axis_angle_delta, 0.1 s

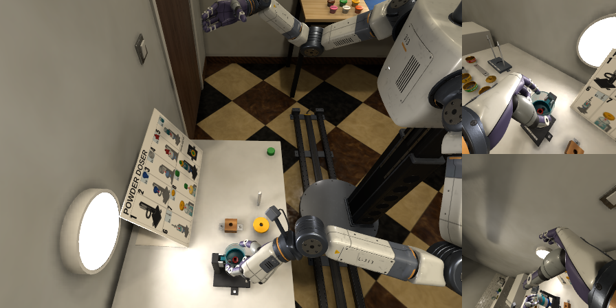R 649 -123 1342, 1 100 10, 100 -1 0, 96, tips 15 -12 123, 21 106 124, 4 106 125, -13 107 122, -28 104 102. L 595 470 1000, 56 -33 -76, -52 -85 -1, 38, tips 15 -8 124, 15 -77 126, 7 -45 63, -10 -42 56, -22 -41 51. Camera 583 654 1734, 4 -58 -81, -100 -5 -2

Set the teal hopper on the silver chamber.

right position: 0.0 0.0 0.0
left position: 0.0 0.0 0.7; gripper: 4.5; thumb: 0.0 0.6 0.0; index: 0.0 -0.9 0.0; middle: 0.0 0.0 0.1; ring: 0.0 0.0 0.1; little: 0.0 0.1 0.1
